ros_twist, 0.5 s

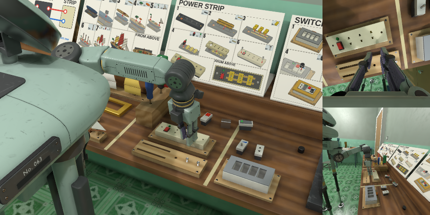R 593 -191 82, 18 -5 -98, -30 -96 -1, 22. Base. Camera -268 -514 795, 75 36 -55, 43 -90 -1

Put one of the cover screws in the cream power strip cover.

twist: {linear: {x: -0.024, y: -0.008, z: -0.005}, angular: {x: 0.05, y: 0.08, z: -0.70}}
gripper: {position: 0.022}
cmd_vel: {linear: {x: 0.000, y: 0.000}, angular: {z: 0.000}}
